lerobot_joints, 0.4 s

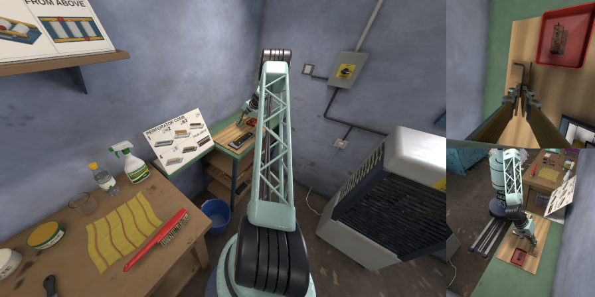R joints 59 62 69 -140 -44 2, 701 -818 890, 49 6 -87, -87 -1 -49, 4. Torso joints 162. Base. Camera 36 147 1600, 50 -57 -65, -75 -66 0
{"j1.pos": 58.8, "j2.pos": 61.8, "j3.pos": 69.0, "j4.pos": -139.7, "j5.pos": -43.9, "j6.pos": 1.6, "grip.pos": 2, "t1.pos": 161.6, "forward.pos": 0.0, "left.pos": 0.0, "turn_left.pos": 0.0}

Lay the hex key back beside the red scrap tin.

{"j1.pos": 58.9, "j2.pos": 61.7, "j3.pos": 69.2, "j4.pos": -139.5, "j5.pos": -43.7, "j6.pos": 1.3, "grip.pos": 11, "t1.pos": 161.5, "forward.pos": 0.0, "left.pos": 0.0, "turn_left.pos": 0.0}
